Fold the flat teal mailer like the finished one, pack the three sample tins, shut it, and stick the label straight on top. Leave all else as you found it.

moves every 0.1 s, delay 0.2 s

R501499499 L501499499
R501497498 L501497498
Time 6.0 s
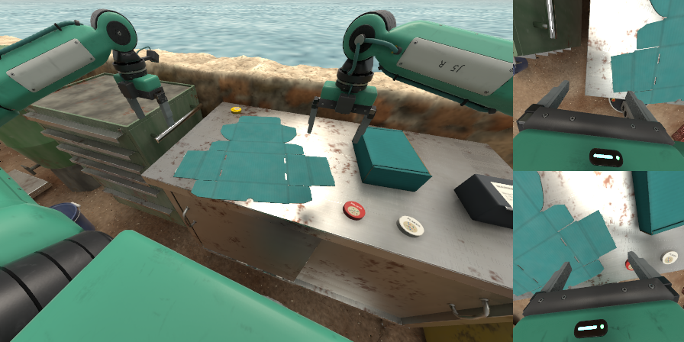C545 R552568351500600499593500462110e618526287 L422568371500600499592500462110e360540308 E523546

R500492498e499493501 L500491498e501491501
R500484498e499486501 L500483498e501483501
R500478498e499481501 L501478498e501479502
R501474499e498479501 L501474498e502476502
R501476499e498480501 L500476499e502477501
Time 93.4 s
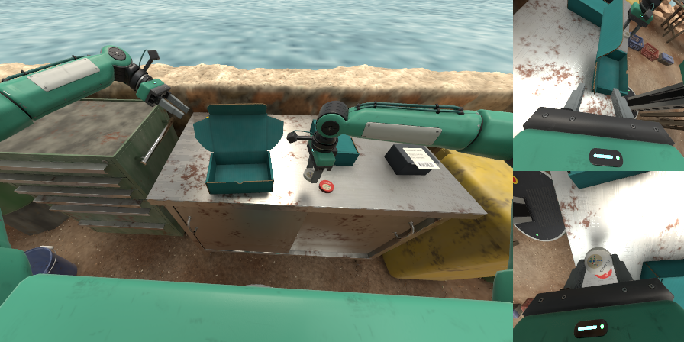C548 R542614346500600500497500600051e627546309 L438579385575565486503476403052e365545305 E503549

R450492504
R451494506
R451496508e453498523
R451496509e453498520
R451497510e453501517
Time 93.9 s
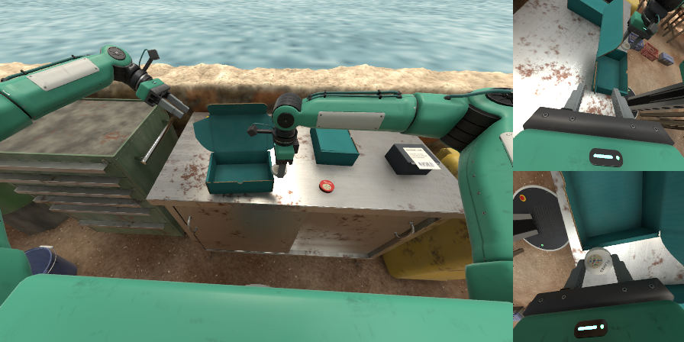C548 R514610350501600499497501600051e603544324 L438578385575565486503476403052e365544305 E503549

R452499511e451504515
R453499513e452505512
R456499512e454505509
R474499507e473502504
R493499502
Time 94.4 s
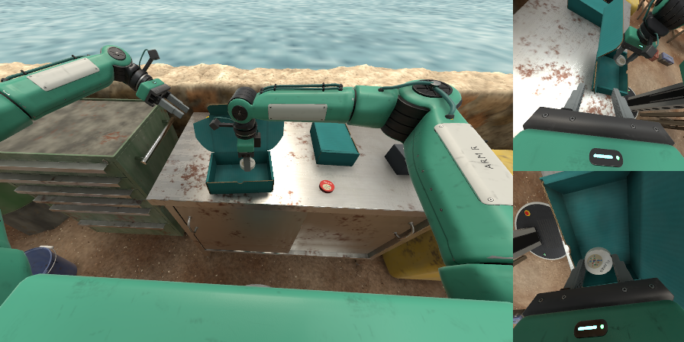C548 R487610356501600499497501600051e576545331 L439579385575565486503476403052e365544304 E503549

hold
hold
hold
hold
hold
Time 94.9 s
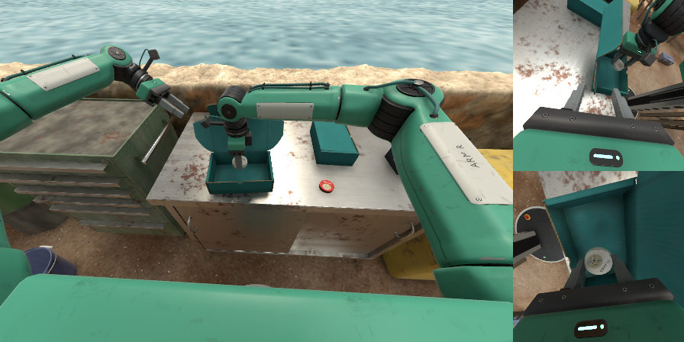C548 R485610357500600500497500600051e574544331 L439578385575565486503476403052e365544305 E503549

R502499499
hold
hold
hold
hold
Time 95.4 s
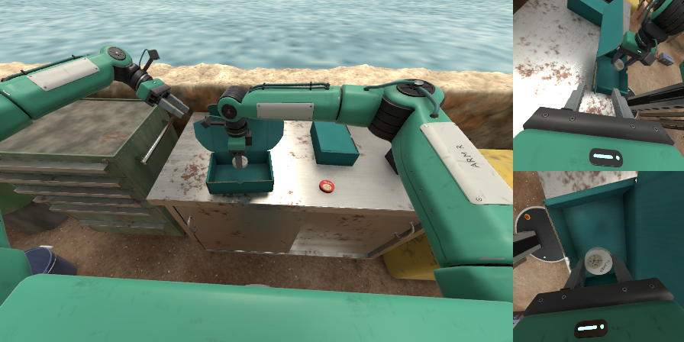C548 R485610357500600500497500600051e575544331 L439578385575565486503476403052e365544305 E503549

R500518497500499500500
R500537495500498500500
R500544496
R500540498e497523501
R501529499e495514501
R501516499
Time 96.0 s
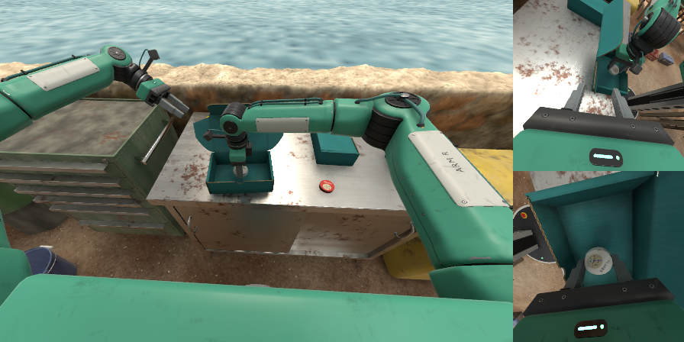C548 R485626356500600499495501600051e573554332 L439578385575565486503476403052e365544304 E503549

R501506498
R500503498500500500514
hold
hold
hold
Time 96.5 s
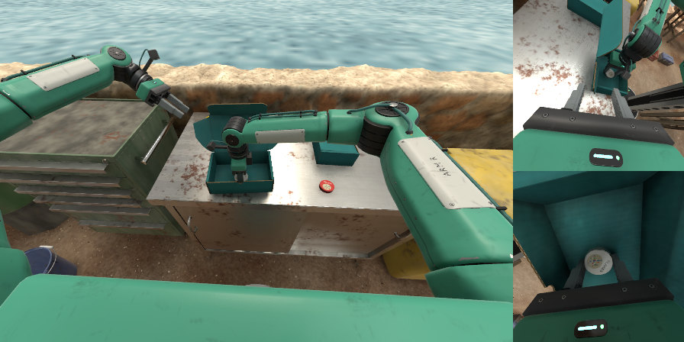C548 R485632356501600499495501600065e572557332 L439578385575565486503476403052e365544305 E503549

hold
hold
hold
hold
R501480499 L505503511499493503500
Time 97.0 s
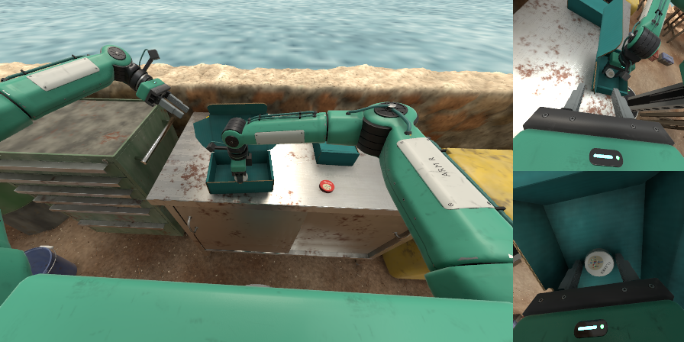C548 R485632356500600500495500600065e573556332 L439578385575565486503476403052e365544305 E503549

R501461499 L509507522498486506503
R502454499 L511508526498485508500
R505458497e506478498 L511509528497485508504e518493515
R522471490e522482496 L512511529497484507500e520492516
R540485482500501500503e541490492 L512513529498484507504
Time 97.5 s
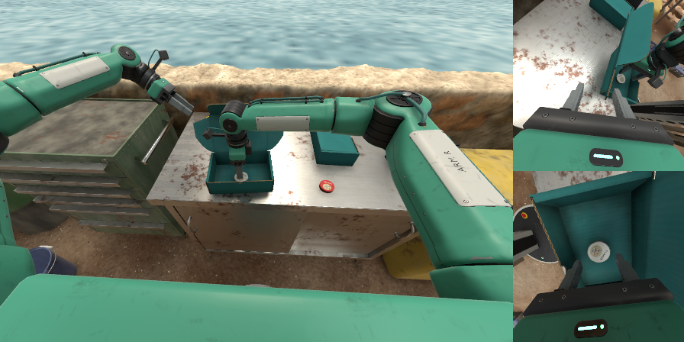C548 R486615356500600500495500600065e575547332 L442583397569572499527473407059e371542310 E503549

R548494478e548496489 L514514528498485508500
R549497478500501500505e549497486 L514515527498485508504
R550500478500501500500e546499484 L513516526498484508500
R549502479500502500500e547501481 L512517525498484507503
R550502479e546503478 L513517524498485507500
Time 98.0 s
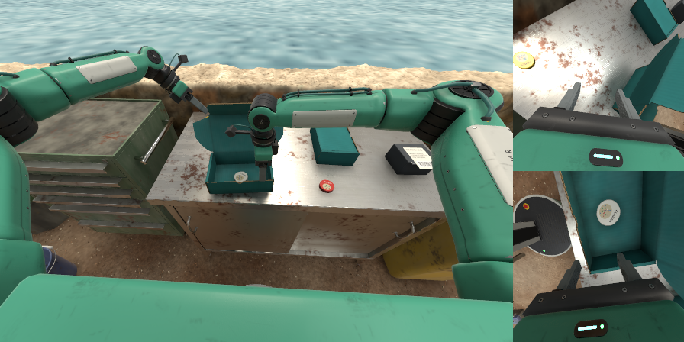C548 R510611345500600500497500600070e600543325 L449591413556582514556475421067e382538319 E503549

R550502480499501500504e545502475 L513517523497485508504
R550503480499501500500 L512515521497485508500
R550503479500502499500 L511515519498485508503
R550502479 L510515517498484507500
R549502480500501500504 L509514516498484507503
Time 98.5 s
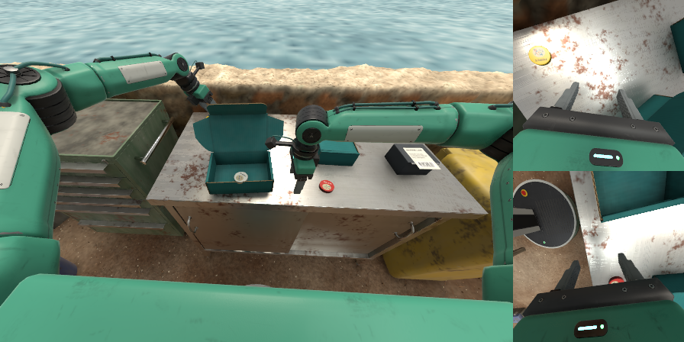C548 R537613335500600500500500600074e626544309 L455601426538590523580481442077e398537328 E503549

R549502479499501500500e539504458 L508513515498485508500
R549501478e536502455 L508512514498485508500
R548501478500501499500 L507511513498485507500
R548501478500501499503 L506510512497485507500
R547500478 L506511511497484508500
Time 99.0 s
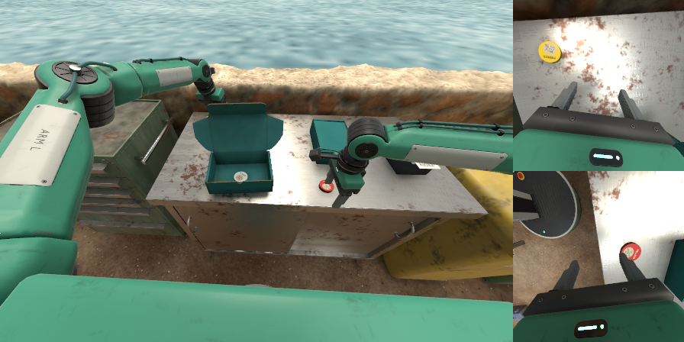C548 R564613324500600500501500600078e648547284 L459609435517595527595491469080e417539334 E503549

R544500479500501500500 L506510510498486507500
R526499487 L503505505499492504500
R507499495 L499501500500497502500
hold
hold
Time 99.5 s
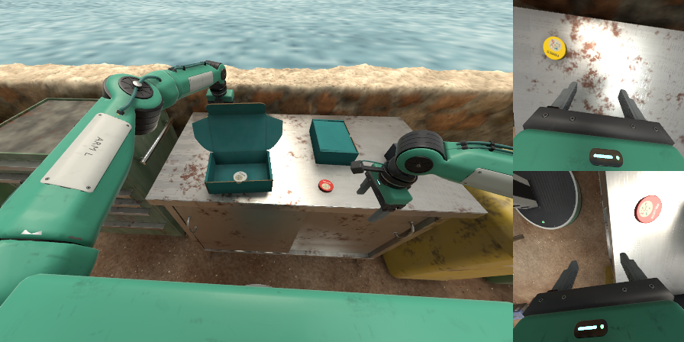C548 R582614316499600500502500600081e658551263 L461612441502597526599500489080e432545338 E503549

hold
hold
L500498497
L498498496
L498498496
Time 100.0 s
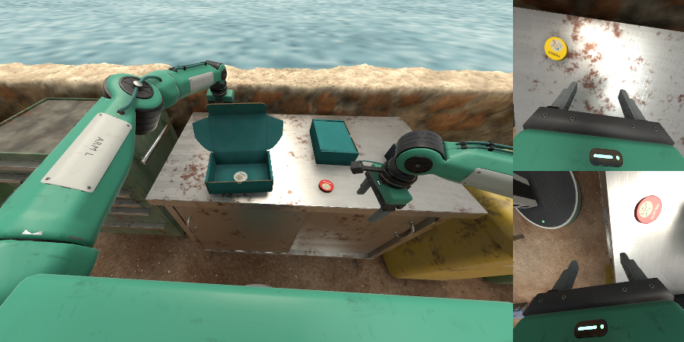C548 R582614316500600500503500600081e658551263 L461613440502597526599501489080e433545337 E503549

hold
hold
hold
B504502502
B514505506
R498499501 B527509511
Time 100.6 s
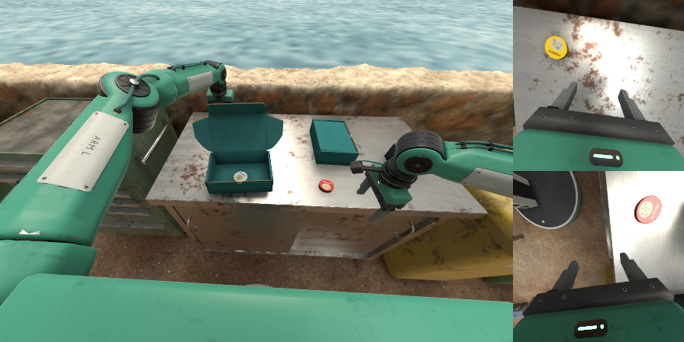C548 R582614316500600500503500600081e658551264 L461612440502597526599501489080e431544338 E503549

B537513515
B541515517
B539514517
B533511515
B522508510
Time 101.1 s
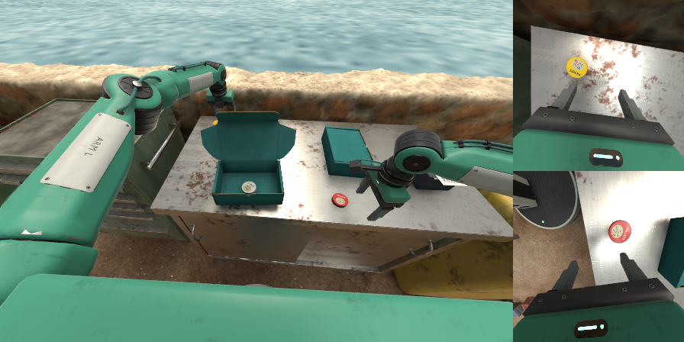C548 R582614316500600500503500600081e657550265 L461613440502597525599500489080e431545338 E503549

B509503504
hold
hold
hold
hold
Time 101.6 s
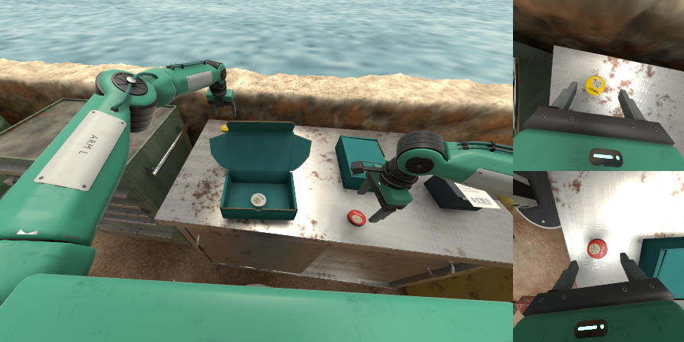C548 R582613315500600500503500600081e658551262 L461612439502597526599500489080e431543337 E503549

hold
hold
hold
hold
hold
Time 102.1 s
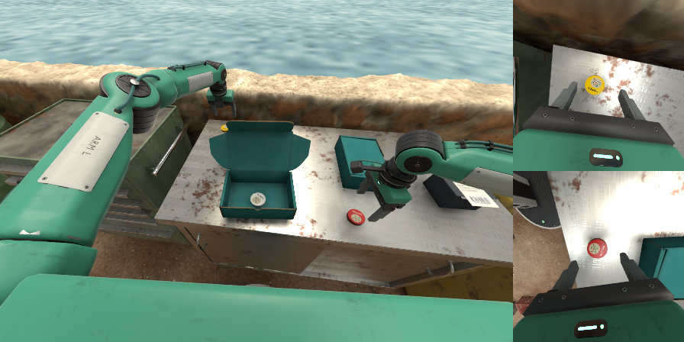C548 R582614316500600500503500600081e658551263 L461612440502597526599500489080e432544337 E503549

R499516499 L496517497
R498532498 L494534496
R498535498 L494538497
R499531499 L497532498500500499500
R499522498 L499523497
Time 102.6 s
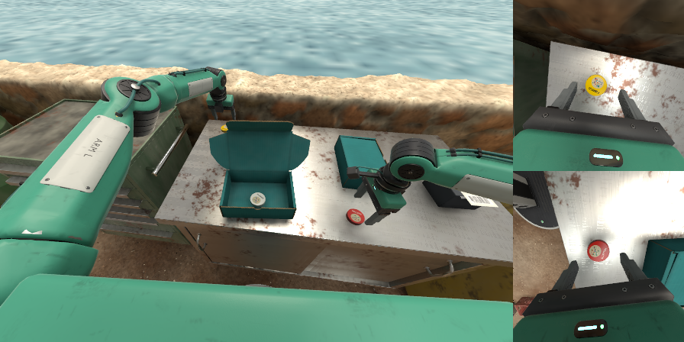C548 R582623316500600500503500600081e658554264 L460622439502597526599500489080e431550338 E503549

R499513498500500500460 L499513497500500500460
R499506499500500499460 L499506497500500500460
R499502499500500500460 L499503498500500500460
R499500499500500500460 L498500499501500500460
R499500499500500500490 L499500498501500500490
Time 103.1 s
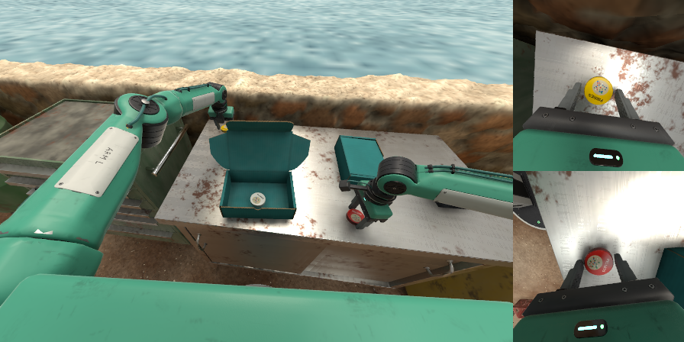C548 R582632316500600500502500600052e657556266 L460632439503597525599500489052e432556338 E503549

R499500500500500500490 L499500498500500500490
R499500500500500500490 L499500498500500500490
hold
hold
hold
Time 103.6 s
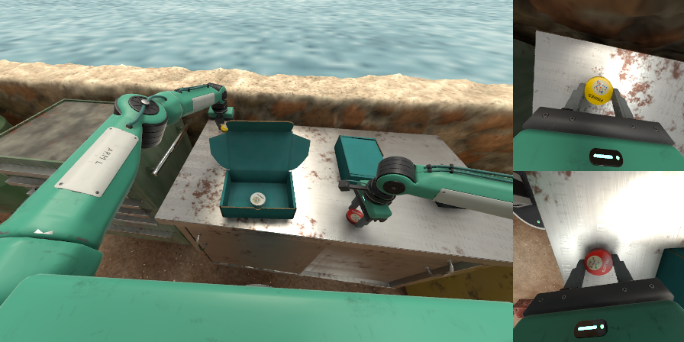C548 R582632316500600500502500600052e657556266 L460632439503597526599500489051e431556338 E503549

R494482500 L500480497500502500500
R487464502e497487509 L501461493500505500500
R476458504e491482523 L503452484500510500500
R465462506 L505456474500515500500
R460466508500501500500 L505462468500518500500
R459468509 L505466464499518499500
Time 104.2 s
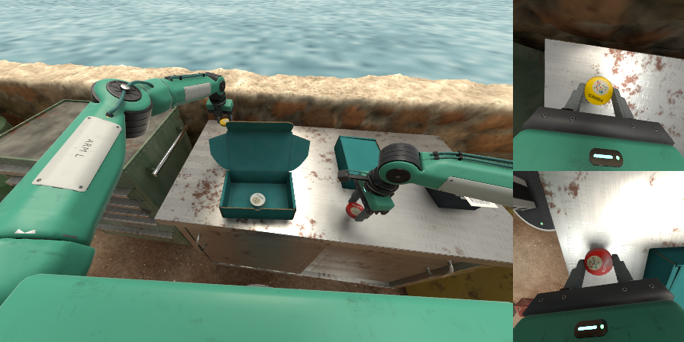C548 R574618317500600500502500600052e653550275 L461616435505597526597501478051e420540335 E503549

R458470508 L504468460499518499500
R457470509e469479542 L503470458500518500500e470476484
R456472509e466478540 L501472456500518500500e472477483
R456473510e464481537 L500473454499518500500e472482482
R456474511e462483534 L499475453499518500500e471487481
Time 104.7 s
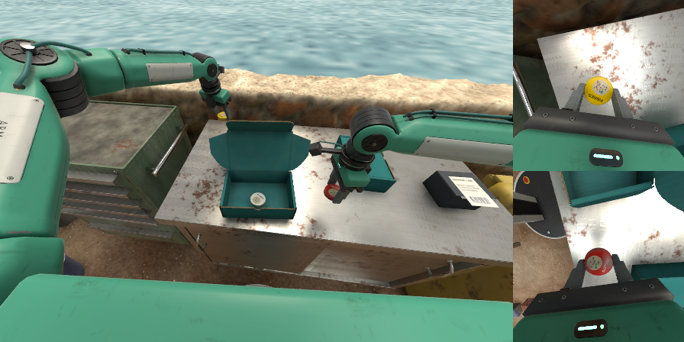C548 R552601323500600500503500600052e638540297 L464599414514596522584501446051e401525326 E503549

R456474513e461483531 L498477453500518500500e472489480
R457475514 L498477452500517500500e473490480
R458475516 L499478451499517500500e475492480
R459474518500501500500 L499480450499517500500e477494481
R463475517 L500482450499517500500e478496481
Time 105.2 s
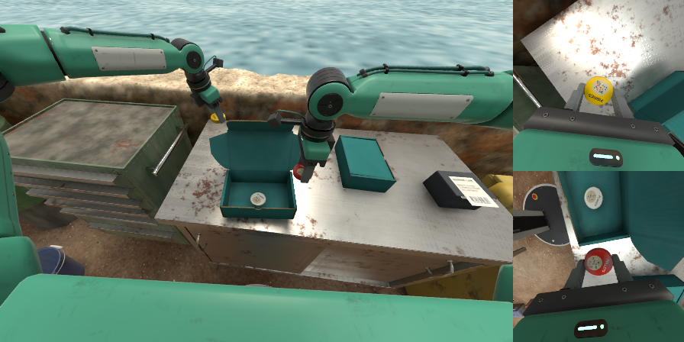C548 R528587330500600500503500600052e616529313 L464586388520596517562501422051e385517313 E503549

R478485510 L502483449499516500500e480497482
L505485449499516500500e483498484
R502499499501500501500 L512488449500517500500e488498488
L518491450500517500500e495498494
L525497455499517500500e504497502
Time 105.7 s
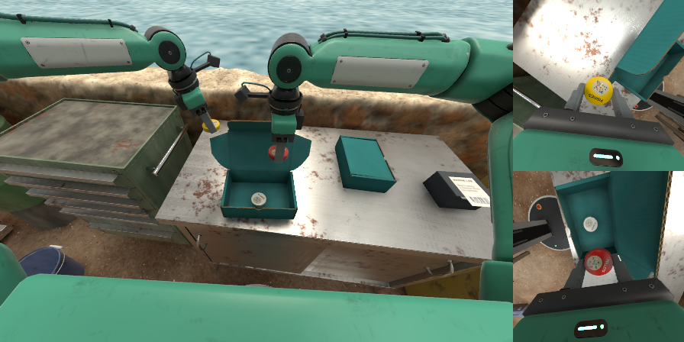C548 R515579336501600500504500600052e606525318 L465577361525596509534500406051e375514303 E503549

L532502460499518500500e514497511
L538506468499518500500e522497518
L538507475500517500500e526497520
L524504485500510500500
L508501494
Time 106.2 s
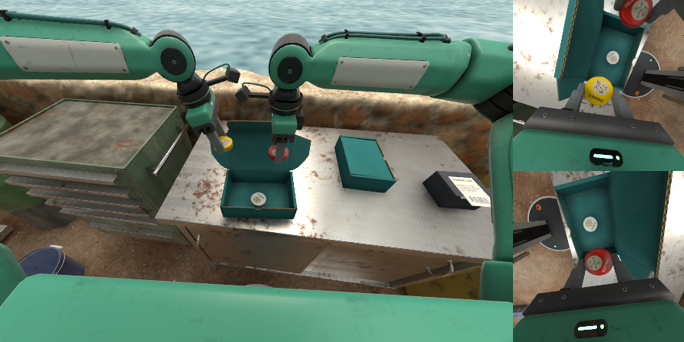C548 R515580336500600500504500600052e606525318 L481578340526597500502500400051e382512308 E503549

L500499498
R499499499
hold
hold
L501500500
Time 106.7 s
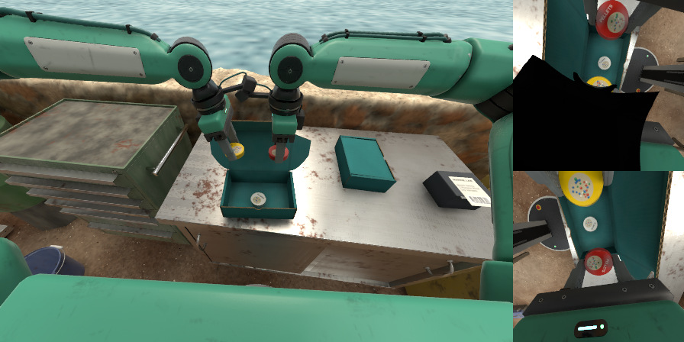C548 R515579336500600500504500600052e606525318 L485579337526597499496500400051e383512309 E503549

R501499499 L501500501
hold
hold
hold
B495500500
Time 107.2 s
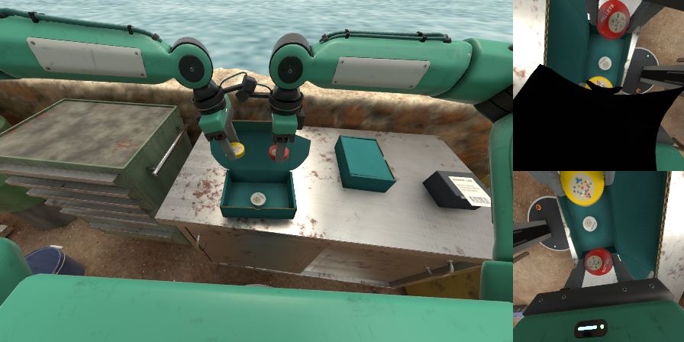C548 R515579336500600500504500600052e606525318 L485579338526597499496500400051e383512309 E503549

B483498501
B468496502
R501497493 B456495502
B448495502
B444495503
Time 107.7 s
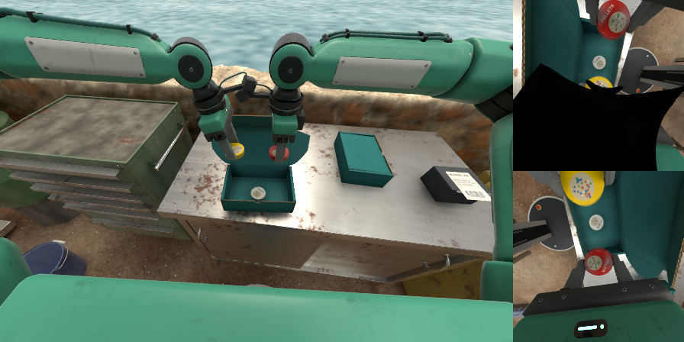C548 R515580335500600500504500600052e606525316 L485579337526597498496499400051e383512307 E503549

L500501502 B445494503
B452495503
B462496502
B475497501
B489499501
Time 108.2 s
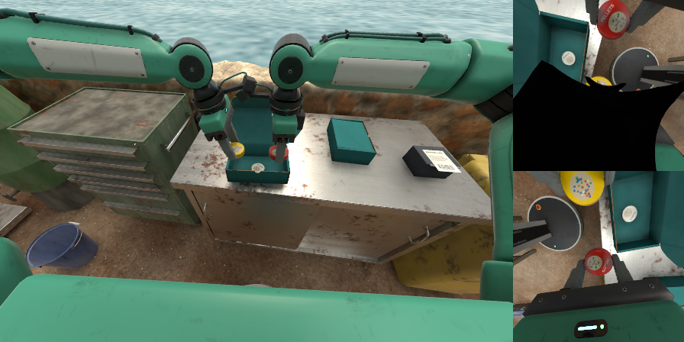C548 R515579337500600500504500600052e606526319 L485579339526597499496500400051e383512311 E503549

hold
hold
hold
hold
hold
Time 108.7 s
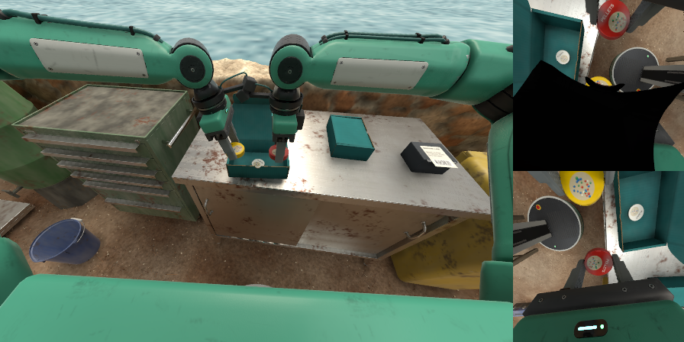C548 R515580337500600499504501600052e606526317 L485579338526597498496499400051e384512309 E503549

hold
hold
hold
hold
R502512515 L501512515
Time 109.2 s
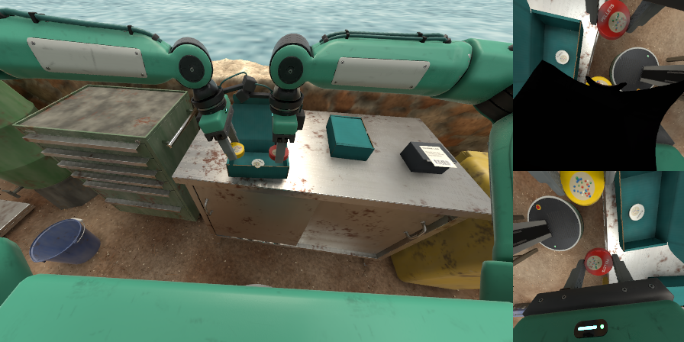C548 R515580337500600500504500600052e606526318 L485579338526597499496500400051e383512309 E503549

R503525532 L502526531
R503532540 L503533539e514518519
R503532539 L503533539
R502531536e492518508 L502531536
R502529536e490517508 L501530535
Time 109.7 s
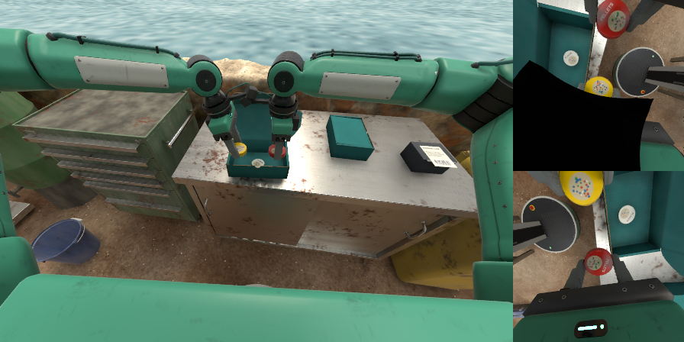C548 R516593352500600499504501600052e604534321 L486592354526597498496499400051e389520316 E503549

R502530537e487519509 L501530536
R502532535 L502532535
R502538526 L502537526
R501543515 L501542514e512523512
R500546505 L500545505e509521509
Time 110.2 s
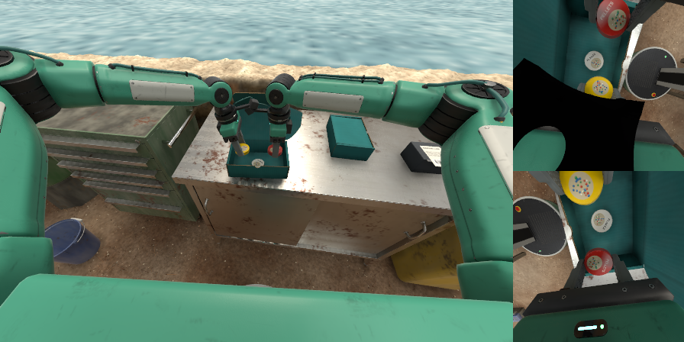C548 R517611371500600499504501600052e598545326 L486611372526597498496499400051e396532325 E503549

R500544499 L500544500
R500532498 L501532498501500500500
R501518499 L500518499
R501506499 L500506499
R501505499500500500514 L500501499500500500514
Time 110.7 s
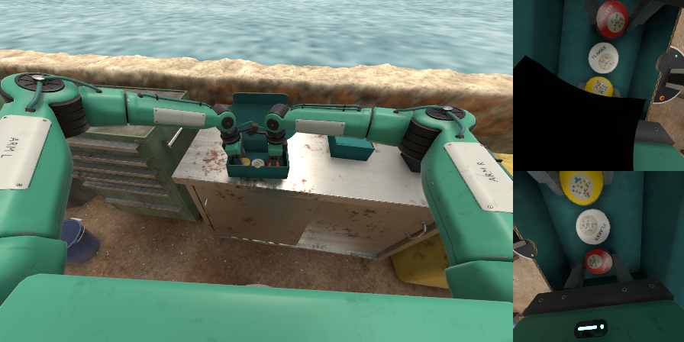C548 R517631373500600500504500600051e596556327 L486631374526597499496500400051e399542329 E503549

hold
hold
hold
hold
hold
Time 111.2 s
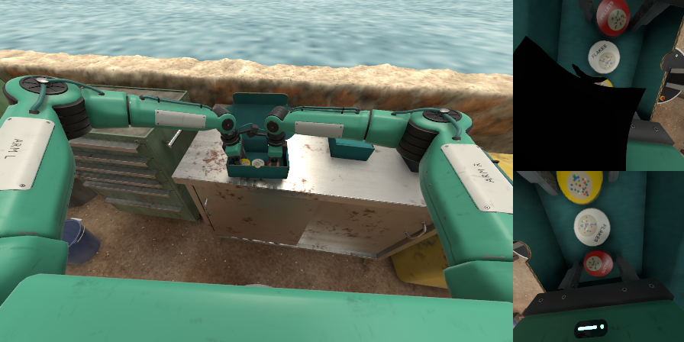C548 R517632373500600500504500600065e596557327 L486632374526597499496500400065e399543329 E503549

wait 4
R499498498
hold
hold
hold
R501481499e499488500 L500481498e502502502
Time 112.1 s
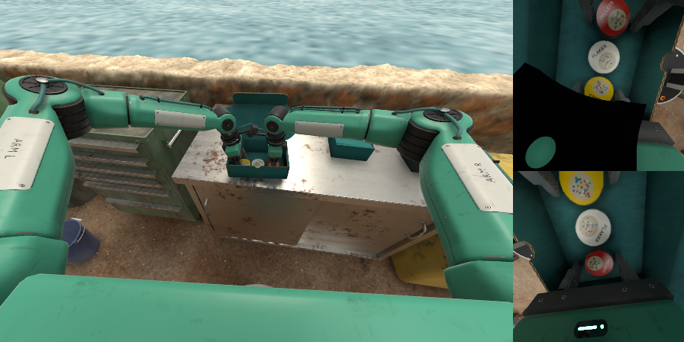C548 R517632373500600500504500600065e596556327 L486632374526597499496500400065e399543329 E503549

R501464499 L500462498e498481496
R500456498 L499454498e499475495
R502458497500500501500 L498456497e496481494
R514464496498501506500 L485462498497499496500e482492489
R527471493496502511500 L470467499494498491500e467502483
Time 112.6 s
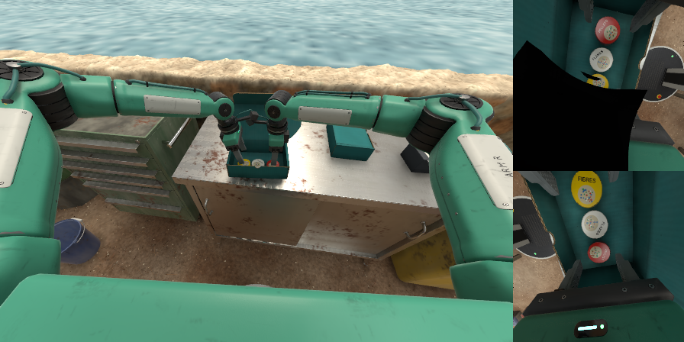C548 R517615373499600500504500600065e598547326 L486614374526597499496500400065e396534326 E503549

R537474494495502514500 L461472502493498490500e464508481
R539473497494503515497 L458475506493499491496e470509483
R537473502494503516500 L459477513493499491500
R534472508494503516500 L462478520493498490500
R529472515494503516500 L471479529492498488500
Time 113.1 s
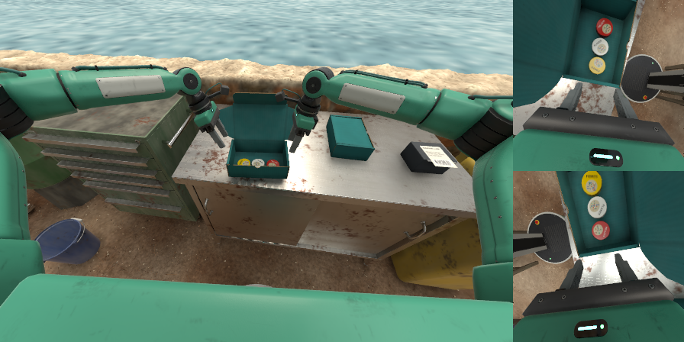C548 R535599372473596491508511599062e620548315 L466598377542590489498489401061e379536316 E503549

R523471521494502516497 L480478537491497487496e514512513
R517472528494502516500 L490478542490497486500
R512474532494503515500 L498478543490497487497
R506479533495503513500e478502515 L502480538492498488500
R503485531496502512500e473501518 L503481533493498490500e550521527
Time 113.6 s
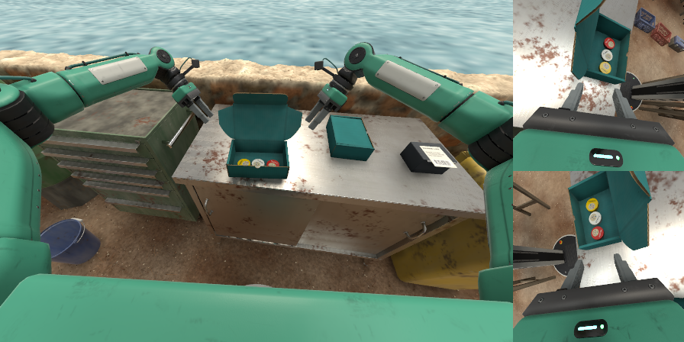C548 R547584385445582483507525597059e622552313 L456586398564573477498471404054e387544323 E503549

R502488530496502511495 L502484526494498491500e552517524
R502494532496503512500 L502492513e536508515
R503500533495503513500 L502497502499499499500
R502500521497502509500
hold
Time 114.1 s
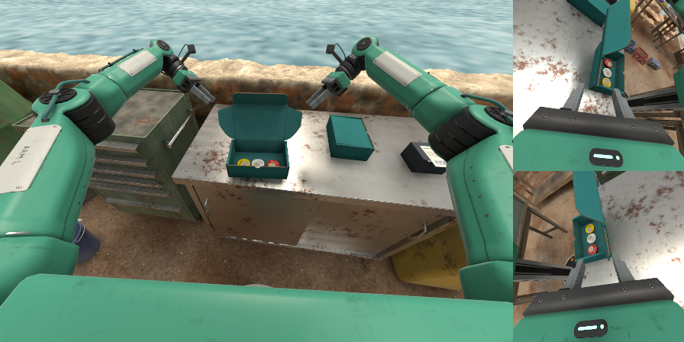C548 R549579404427564479504536593054e604554323 L457580410573562473496464407054e404549331 E503549

hold
hold
hold
hold
R499500498
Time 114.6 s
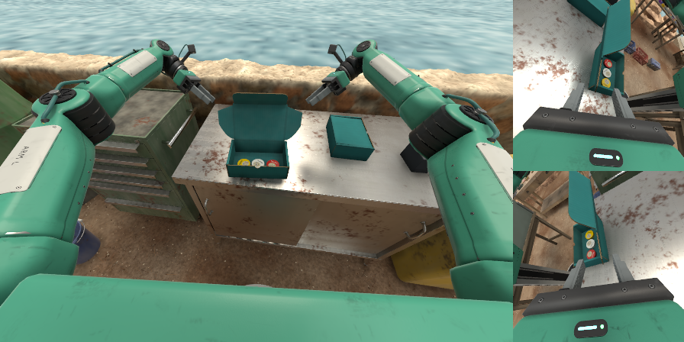C548 R549579406425562479504536593054e602554325 L457580410573562473497464407054e404549331 E503549

R499500498 L500500497
R499500497
L500499497
R500499498
hold
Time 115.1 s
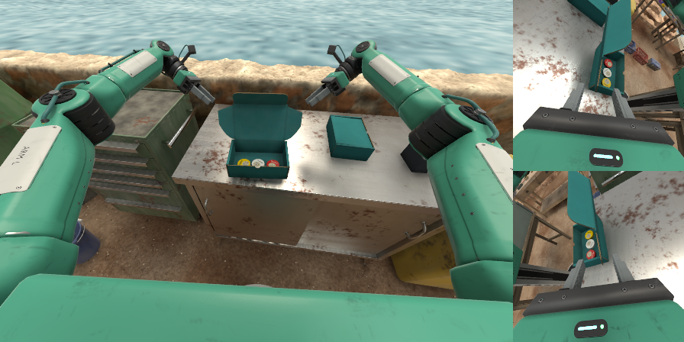C548 R549580406425563479504536593054e602554324 L457580409573562473497464407054e403550331 E503549

R495502498500498498500 L505501497501501503500
R485509496500494493500 L517508494501504509500
R476517494500491489495 L527515490501505513495
R473523491500492487500 L529521488501505513500
R477521490500495489500 L522520489500504511500
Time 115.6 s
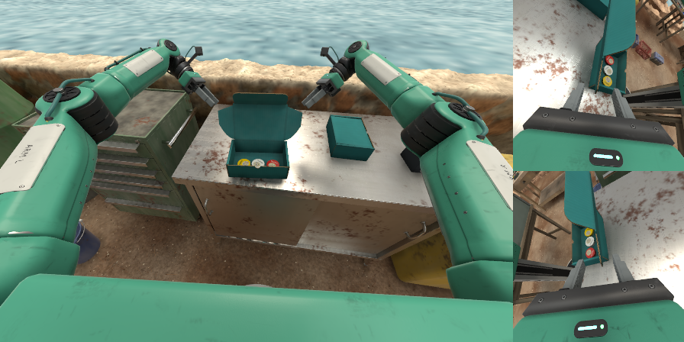C548 R543584405433569473500536593054e594553327 L463584408564571470496464407049e407548332 E503549

R488511493 L511510492
L503502496
L500499498501500500500
R500499497500500500460 L500499498501500500460
R500499498500500500460 L499499498500500500460
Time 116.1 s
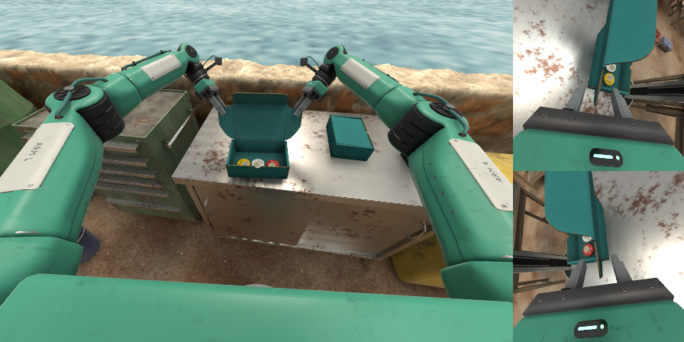C548 R536590403441575470499536593049e591554328 L469590405556577468496464407049e409548333 E503549

R500499498500500500472 L500499498500500500461
hold
hold
hold
R500498497501503499500 L500498497500497501500e502497501
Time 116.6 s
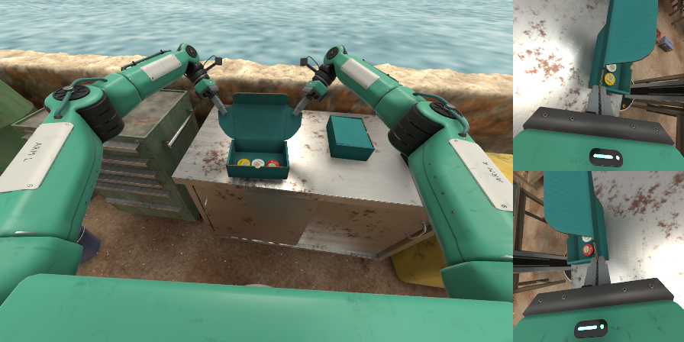C548 R536590403441575470499536593002e591554328 L469590405556577468496464407002e409548333 E503549

R500497495501510496500e517496494 L500497496500490503500e488491495
R499497493500515494500e526494491 L501496494501485505500e480490492
R499496492500517494500 L501496492501483506500
R499496492500517493500 L501496493501483506500
R498497493500517493500 L501497494501483506500
